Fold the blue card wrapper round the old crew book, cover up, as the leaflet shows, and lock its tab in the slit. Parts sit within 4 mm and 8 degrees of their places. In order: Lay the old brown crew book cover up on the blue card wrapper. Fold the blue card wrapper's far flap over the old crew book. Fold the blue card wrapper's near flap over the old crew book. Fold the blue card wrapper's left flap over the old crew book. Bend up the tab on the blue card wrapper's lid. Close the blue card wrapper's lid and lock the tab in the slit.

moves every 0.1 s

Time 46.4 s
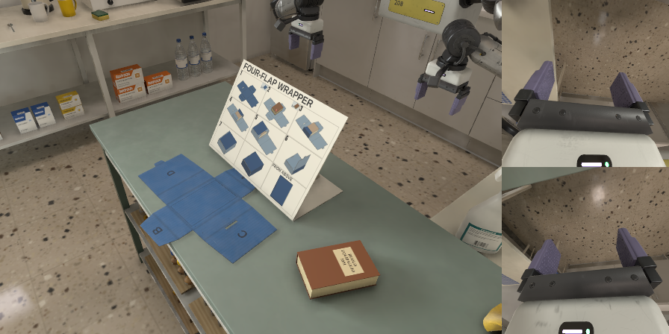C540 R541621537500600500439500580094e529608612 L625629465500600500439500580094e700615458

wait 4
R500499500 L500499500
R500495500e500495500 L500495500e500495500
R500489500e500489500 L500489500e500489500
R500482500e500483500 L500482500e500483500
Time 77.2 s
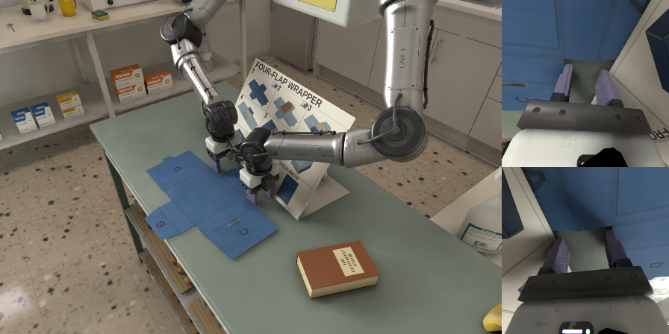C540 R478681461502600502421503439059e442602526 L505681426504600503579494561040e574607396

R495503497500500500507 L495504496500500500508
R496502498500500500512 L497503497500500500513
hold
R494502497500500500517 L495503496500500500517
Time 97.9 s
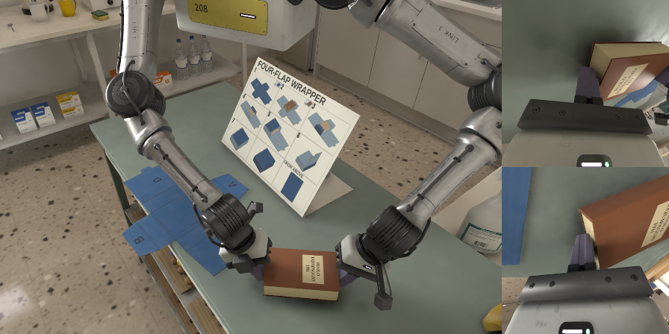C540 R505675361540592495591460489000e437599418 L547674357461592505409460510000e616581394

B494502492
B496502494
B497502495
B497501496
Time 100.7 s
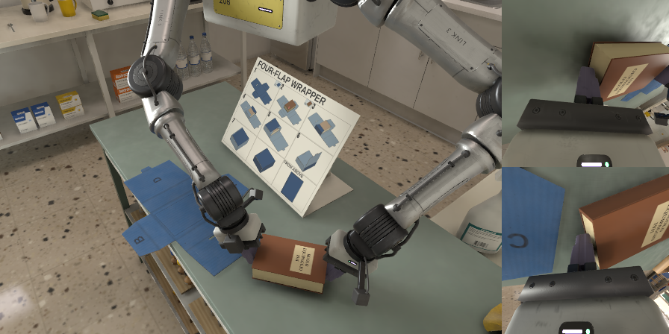C540 R501675371538592489588460475000e442599438 L542674360462592511411460524000e615581386

hold
hold
R512496500499500497500 L490499503501501503500
R510496502499502497500 L487499503501503503500
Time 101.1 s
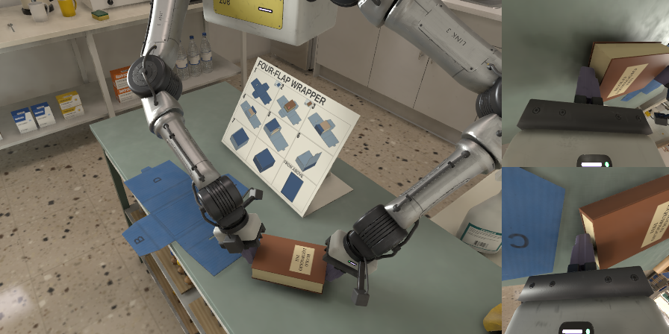C540 R501675371538592489588460474000e442599438 L541674360462592511412460525000e615581386

R507496506499505497500 L484499504501506503500
R504496512499510497500 L478498505501510503500
R501496517499513497500 L473499506501514503500
R498496520498516497500 L468499507501516503500
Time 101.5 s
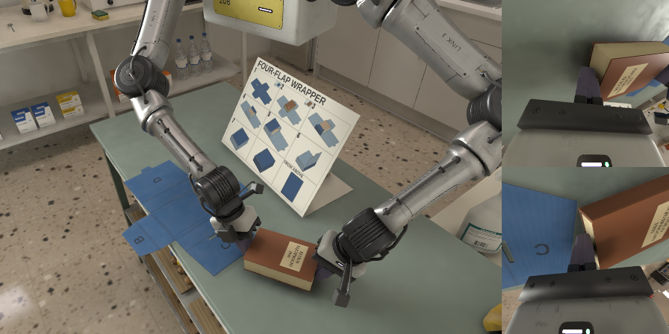C540 R497675378535592482583461460000e433601442 L536674361464592518417460539000e612585385

R497496522498517496500 L465499508501518503500
R498496522498518496500 L464499510501519503500
R498496521499518497500 L464500511501519503500
R499495520499518497500 L464500512501519503500
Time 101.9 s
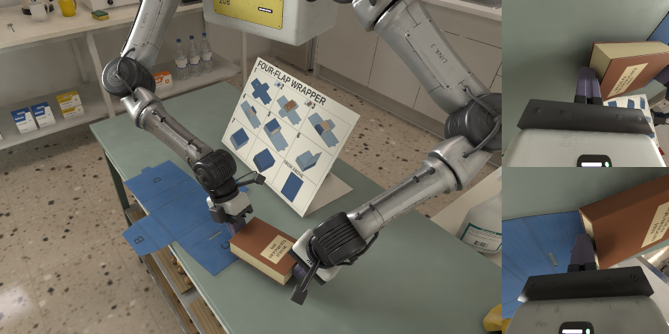C540 R492675389529592473569460440000e422605452 L524674362471592526430461560000e604592382

R499495518499518496500 L463500513502519503500
R498496517498518496500 L462500514502519503500
R498496516498518497500 L462500516502519503500
R498495514498518497500 L463501518502519503500
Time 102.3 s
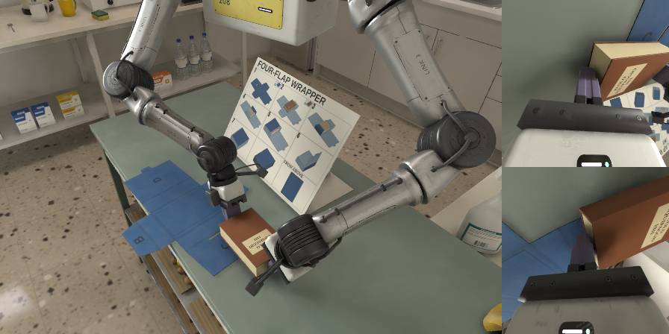C540 R488675399520592466550460423000e417612463 L511674364479592534449460576000e592599379

R498495513498519497500 L463501518502520503500
R497496511497519497500 L462501520502520503500
R496496510497518497500 L463501521502519503500
R496495509497518497500 L463501523503519503500
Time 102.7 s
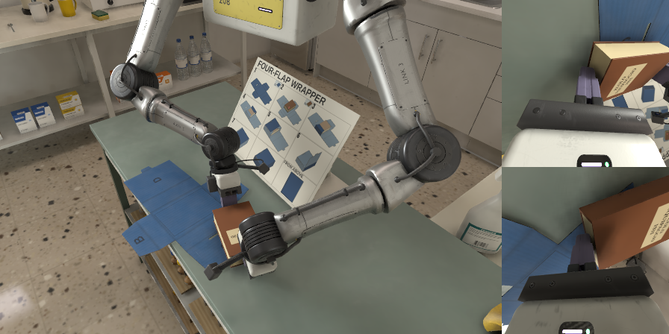C540 R485675408510592461527460413000e417618474 L498674368489592538471460587000e578604376

R495496508497519497500 L464502523503520502500
R495496507497519498500 L464502524503520502500
R493496506497519498500 L464502525503519502500
R493496504496519498500 L466502526503519502500
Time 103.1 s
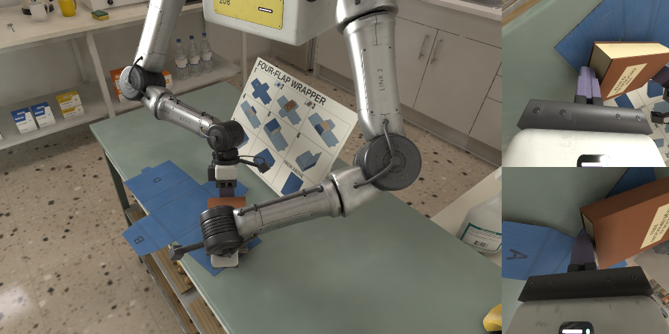C540 R482675415499592460502460408000e419623483 L483674373501592540496460592000e561608374

R492496503496518499500 L466502527503520502500
R491496502497518499500 L467502528503520501500
R489496502497519499500 L468503529503519501500
R488497501496519500500 L469503530503519501500
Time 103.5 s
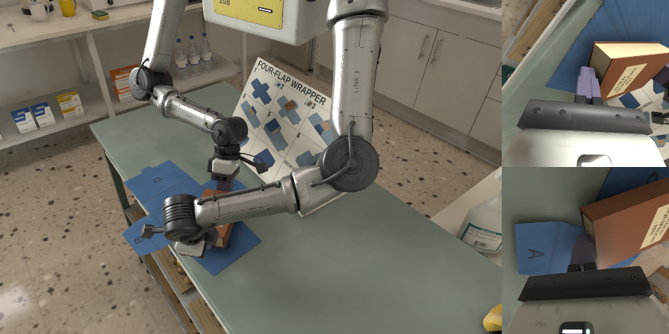C540 R479675421488592462478460411000e423626491 L469674380511592538522460589000e544609375

R488498500496519500500 L470503530503519501500
R487497499496519500500e505503508 L471503530503519500500
R486497498496519500500 L471503531503520500500
R484497498496520501500 L472503532503520500500
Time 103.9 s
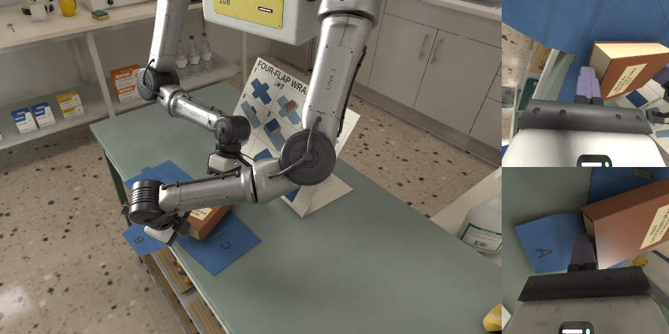C540 R476675425478592466454460420000e426629496 L455674388521592533546461580000e526609379

R483498498496519501500 L475504532504519500500
R483498497496518501500 L478504530504517499500
R483498495496516501500 L481504528503516499500
R484498494497512501500 L487504523503512499500
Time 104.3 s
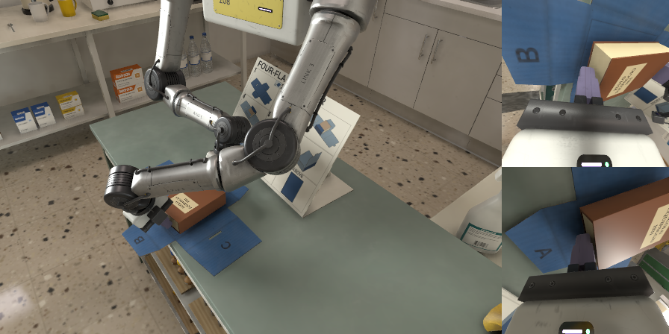C540 R473676427471592472437460434000e431631500 L444674397529592528564460566000e510607385

R486498493497509501500 L494504519503508499500
L501504513503505499500
R490497491
R490497491496501502500
hold
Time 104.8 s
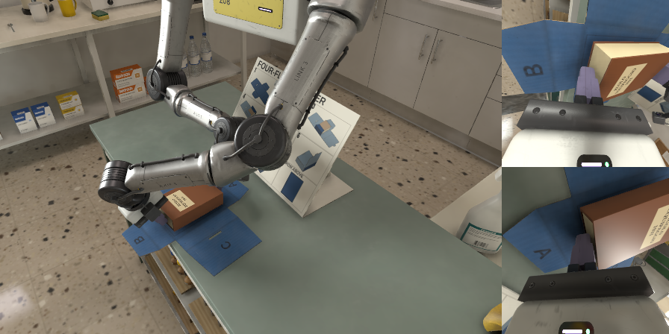C540 R472676427470592474433460437000e432631501 L442674399530592526567461563000e506606388

R490498492
R489499492 L506505508
R489500491 L505506508
R489501491 L505507509
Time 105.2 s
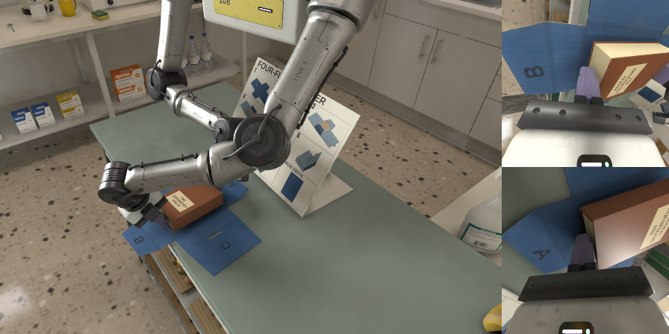C540 R472676428470592474433460437000e432631501 L441675399530592526567461563000e505606388

R490502491 L506508508
R490503492 L507509508
R490503492 L507509508
R491502493 L505508507
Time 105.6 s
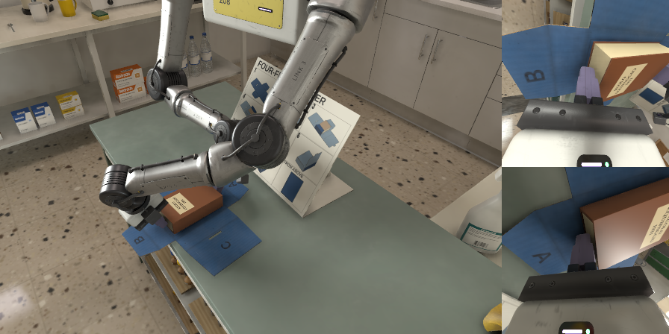C540 R472678428470592474433460437000e432631501 L441677399530592526567461562000e504607389

R493502494 L504506506
R496502497 L501505503
R500501500 L498503500
R503500504 L495500497
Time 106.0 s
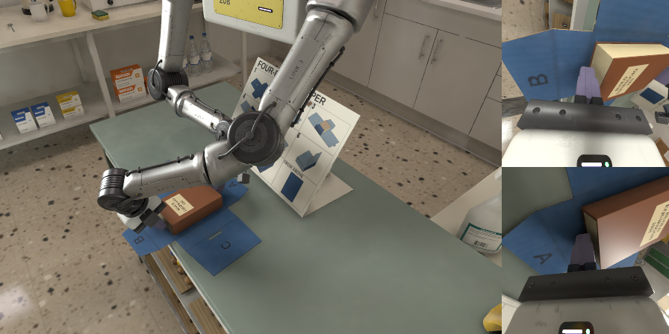C540 R472678428468591472433458438000e432631502 L440678398531591528567458561000e502606391

R506499506 L493499494
R505498505 L495498495
hold
L500500500
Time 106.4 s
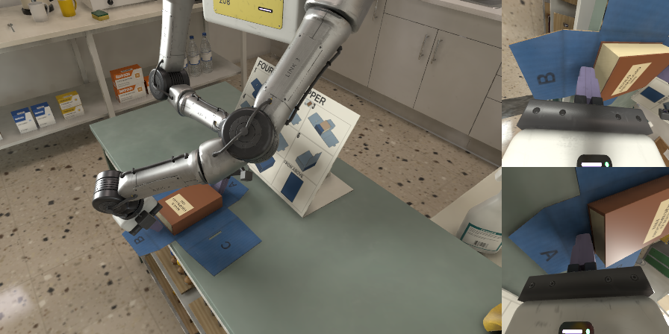C540 R474678429468591471433458439000e433632503 L438678397531591528567458561000e499605392

hold
R501500502501501499500 L498500499499500501500
R509500508504501495500 L491500492496501505500
R518499515507502491500e506502504 L483499484493502509500
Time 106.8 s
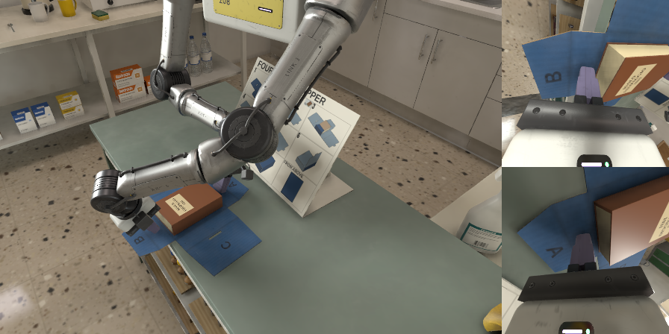C540 R476678432473593475431463438000e434632504 L436678394527593524570464562000e499604391

R522498518509502490500 L479498481491502510500
R523498517509502489500 L479498480490502511500
R522500516509502489500 L480500482491502511500
R522503516510502489500 L482502482491502511500
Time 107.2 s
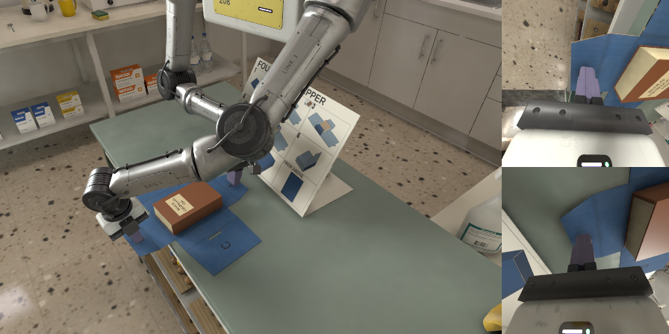C540 R486678439488599489424484437000e438633506 L427678386512599511576484563000e497602390

R520503516510502489500 L481502483490502512500
R517502515509502490500 L483502485490502511500e499496496
R511501509506502494500 L489501491
L496500497498500502500
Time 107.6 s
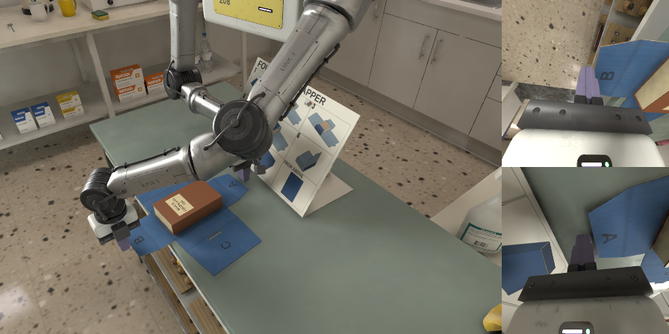C540 R492678444499600500422499438000e442634509 L421678381501600500578500563000e496600390

R500500499500500499500
hold
hold
R499505500 L501507500
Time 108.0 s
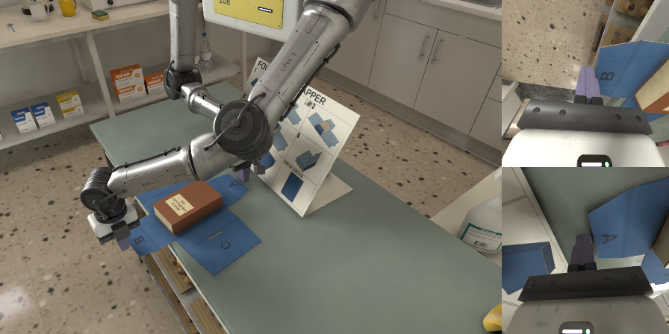C540 R492679444500600500422500438000e442634509 L421678381500600499578500563000e496600389

R498509500 L501513500
R498508500 L501511502
R498504498 L501504503
R497502496 L503501503
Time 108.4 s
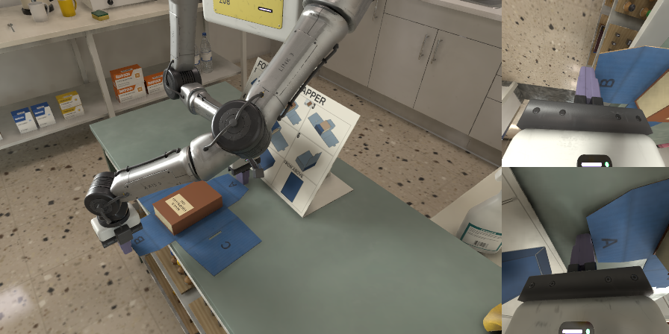C540 R491681444500600500422500438000e442634509 L422682382500600500578500563000e495601392

R495501495 L505500503
L504500502
L503501502501500500500
R496499496496501498500 L503500501504500502500
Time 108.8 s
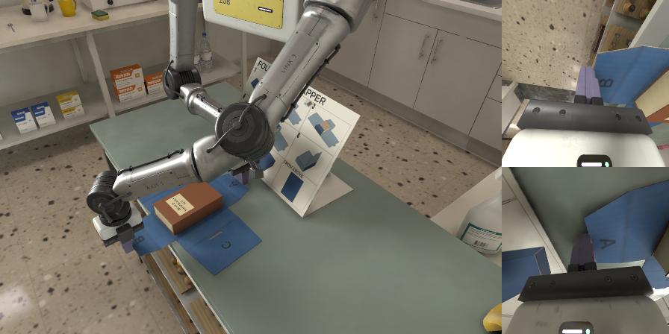C540 R491681444501600500422501437000e442634509 L422682382498600500578501563000e497602391

R496498496492501495500 L503498501508501505500
R495496496488501493500 L503497502512501508500
R495495496486501491500 L504496503514501510500
R495495497485501490500 L504496503515501510500
